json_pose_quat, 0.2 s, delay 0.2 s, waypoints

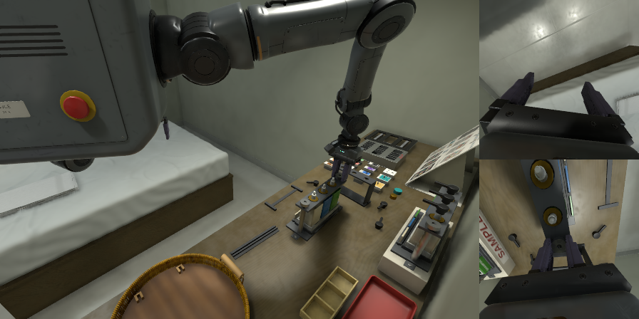R 183 -701 944, 0 0 -100, 85 53 0, 27. L 505 -1 1003, 0 0 -100, 0 100 0, 94. Base. Camera -453 -250 1423, 85 -11 -51, -13 -99 -1
{"right": {"position": [0.183, -0.701, 0.944], "rotation": [0.002, -0.487, -0.873, -0.001], "gripper": 0.027}, "left": {"position": [0.505, -0.001, 1.003], "rotation": [0.000, 0.000, -1.000, 0.000], "gripper": 0.094}, "base": [0.000, 0.000, 0.000]}

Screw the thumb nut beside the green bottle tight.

{"right": {"position": [0.184, -0.702, 0.944], "rotation": [0.001, -0.523, -0.853, 0.000], "gripper": 0.039}}
